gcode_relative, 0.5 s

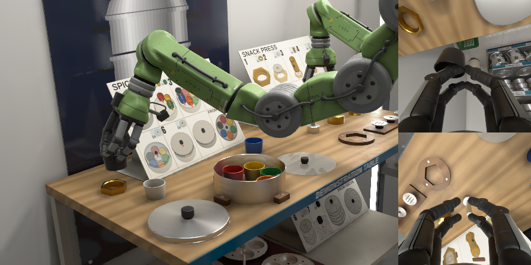R 593 -284 146, 0 0 -100, 68 73 0, 13, tips 18 -14 146, 18 14 147, -18 14 146, -18 -14 146. L 615 504 168, 18 47 -86, -95 30 -3, 0, tips 18 5 145, 18 -7 146, -18 -4 145, -18 6 145. Base. Camera -314 1084 562, 70 -64 -31, -69 -72 -6

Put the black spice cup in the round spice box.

T1 G91 G1 X0.0 Y-0.4 Z-0.1 A0.0 B0.0 C0.0 S12.7
T2 G91 G1 X-57.9 Y-126.8 Z-16.4 A-0.7 B-1.0 C19.8 S0.0
